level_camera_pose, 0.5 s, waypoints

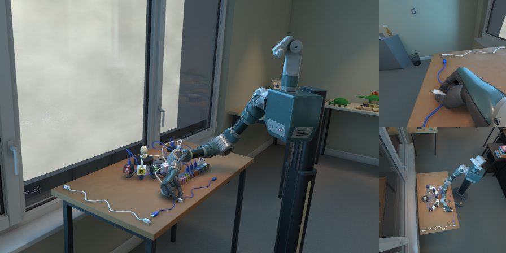R -6 702 1344, 47 70 -53, -72 -4 -69, 0, tips 19 34 125, 17 55 126, 6 43 71, -10 41 63, -21 40 57. Base. Camera 714, 2 26 96, 100 -7 0
R498676586547570447428496431000t500500500i500500500m500500500r500500500l500500500 B500500500

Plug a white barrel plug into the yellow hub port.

R498665586547571448428497431000t497518494i502482493m500500494r500500496l500501497 B501501500
